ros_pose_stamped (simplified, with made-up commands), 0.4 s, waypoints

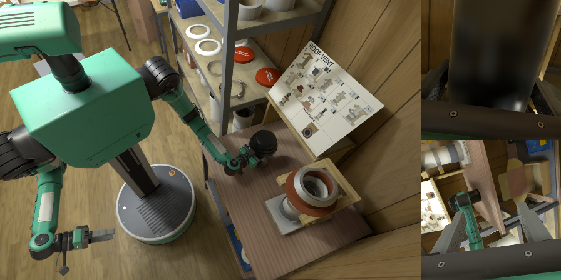R 286 -219 922, 38 81 -44, -22 -38 -90, 68. L 390 565 839, 8 98 -15, -100 8 -1, 99. Base. Camera 665 -17 1813, -43 35 -83, 65 76 -1
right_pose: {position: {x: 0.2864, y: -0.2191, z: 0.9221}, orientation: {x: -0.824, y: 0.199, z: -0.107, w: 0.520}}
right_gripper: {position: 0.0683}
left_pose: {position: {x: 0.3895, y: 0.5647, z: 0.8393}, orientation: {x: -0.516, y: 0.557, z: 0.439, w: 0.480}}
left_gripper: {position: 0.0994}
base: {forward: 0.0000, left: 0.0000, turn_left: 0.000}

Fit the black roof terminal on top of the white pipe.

right_pose: {position: {x: 0.2863, y: -0.2192, z: 0.9221}, orientation: {x: -0.824, y: 0.199, z: -0.107, w: 0.520}}
left_pose: {position: {x: 0.3897, y: 0.5657, z: 0.8562}, orientation: {x: -0.516, y: 0.557, z: 0.439, w: 0.480}}
left_gripper: {position: 0.0894}
